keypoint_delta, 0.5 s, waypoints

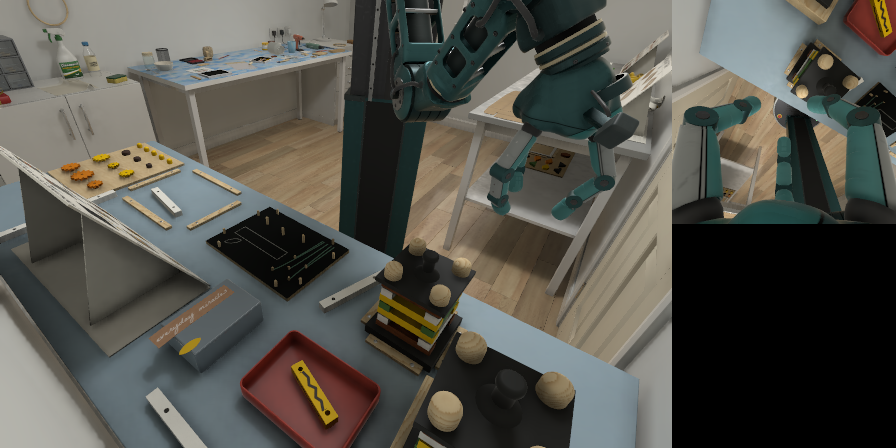R 246 218 372, -1 100 0, -81 -1 58, 61, tips 0 -39 152, 34 19 152, -34 19 152. Base. Camera 501, 2 58 81, 100 -3 0

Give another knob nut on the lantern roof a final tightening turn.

R519505488508499501493500495t500500500i500500500m500500500 B500500500
